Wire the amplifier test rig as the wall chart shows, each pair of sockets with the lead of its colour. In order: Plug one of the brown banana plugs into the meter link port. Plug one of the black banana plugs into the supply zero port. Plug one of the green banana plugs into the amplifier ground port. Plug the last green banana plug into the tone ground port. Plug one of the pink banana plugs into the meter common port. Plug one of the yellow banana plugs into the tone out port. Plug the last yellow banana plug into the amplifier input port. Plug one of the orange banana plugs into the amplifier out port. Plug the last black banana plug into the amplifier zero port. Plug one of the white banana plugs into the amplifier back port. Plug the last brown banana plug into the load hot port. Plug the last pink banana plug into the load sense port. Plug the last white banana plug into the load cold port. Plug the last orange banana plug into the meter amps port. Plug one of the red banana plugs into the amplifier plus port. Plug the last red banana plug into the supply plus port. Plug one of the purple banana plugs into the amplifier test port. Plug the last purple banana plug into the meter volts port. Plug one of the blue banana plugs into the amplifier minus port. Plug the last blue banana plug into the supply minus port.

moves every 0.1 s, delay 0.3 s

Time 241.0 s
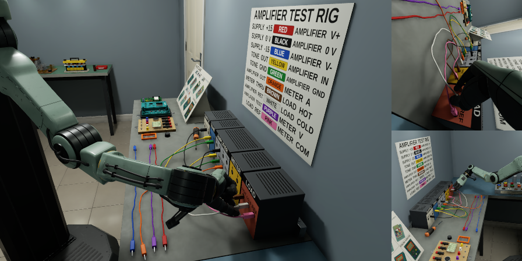C526 R526625379566574508488500599003t519541649i521574650m508552589r486549580e422581388

Rt500506500i501495500
Rt500506499i501494500
Rt500507499i501493499
Rt500503499i501492498
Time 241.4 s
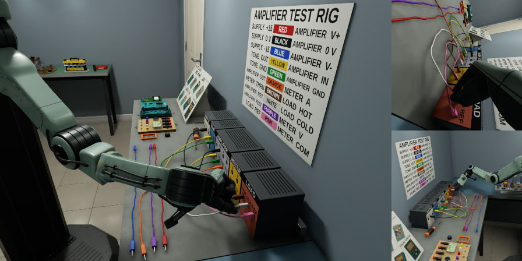C526 R525625379566574508488500599000t520547649i522568651m508552589r486549580e421582388

R503500500t501512496i502488496
R505500500t503528488i505472488m500500497r500500497
R507500501t505541480i508460479m500500496r500500496
R510499501i507461480
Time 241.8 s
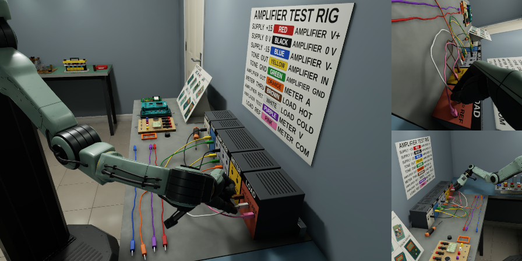C526 R525625379566574508488500599000t520548650i522566651m508552589r486549580e421582388

R511499500t504539481i507463481m500500496r500500497
R512500500t504537482i507465482m500500496r500500497
R513500502m500500496r500500497
R514499504t503536483i506466483m500500496r500501497
